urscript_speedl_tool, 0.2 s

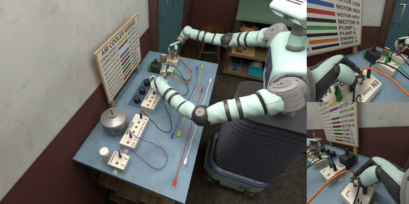R 122 753 1140, -7 69 -72, -100 -2 9, 0, tips 16 31 105, 14 45 105, 5 38 53. L 21 753 874, 43 69 58, 80 1 -60, 0, tips 16 -32 104, 15 -46 105, 5 -38 53. Base. Camera 1581, -1 74 68, 100 2 0

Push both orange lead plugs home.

speedl(in_tool([0.000, 0.000, 0.000, 0.00, 0.00, 0.00]), a=5) # right
rq_move(255) # right
set_thumb([0.000, 0.000, 0.000]) # right
set_index([0.000, 0.000, 0.000]) # right
set_middle([0.000, 0.000, 0.000]) # right
speedl(in_tool([0.000, 0.000, 0.000, 0.00, 0.00, 0.00]), a=5) # left
rq_move(254) # left
set_thumb([0.000, 0.000, 0.000]) # left
set_index([0.000, 0.000, 0.000]) # left
set_middle([0.000, 0.000, 0.000]) # left
set_base([0.000, 0.000, 0.00])
